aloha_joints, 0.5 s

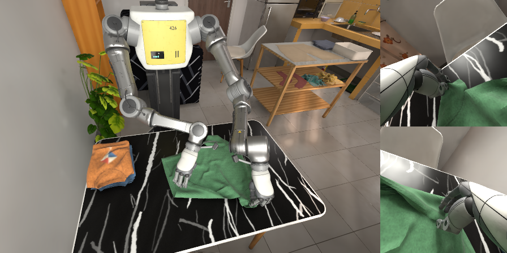R joints 47 3 -59 66 0 -97 101, 691 -3 757, 7 -7 -99, 76 -64 10, 25, tips 15 30 134, 25 71 135, 6 71 135, -11 72 131. L joints 50 24 -40 55 29 -54 34, 838 239 769, 0 1 -100, -100 0 0, 0, tips 19 -54 131, 29 -61 138, 5 -44 129, -11 -50 131. Torso joints 715. Base. Camera 1094 -113 1461, -71 20 -67, 23 97 4
[0.868, 0.415, -0.699, 0.953, 0.498, -0.939, 0.594, 0.00, 0.019, -0.054, 0.131, 0.029, -0.061, 0.138, 0.005, -0.044, 0.129, -0.011, -0.050, 0.131, 0.822, 0.054, -1.034, 1.161, -0.004, -1.686, 1.768, 0.24, 0.015, 0.030, 0.134, 0.025, 0.071, 0.135, 0.006, 0.071, 0.135, -0.011, 0.072, 0.131, 0.715, 0.000, 0.000, 0.000]

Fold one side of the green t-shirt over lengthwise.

[0.869, 0.415, -0.699, 0.952, 0.498, -0.939, 0.594, 0.00, 0.023, -0.088, 0.109, 0.018, -0.029, 0.122, 0.006, -0.043, 0.128, -0.011, -0.052, 0.131, 0.818, 0.051, -1.037, 1.143, -0.007, -1.667, 1.774, 0.18, 0.015, 0.033, 0.134, 0.025, 0.067, 0.135, 0.006, 0.067, 0.135, -0.011, 0.067, 0.131, 0.715, 0.000, 0.000, 0.000]
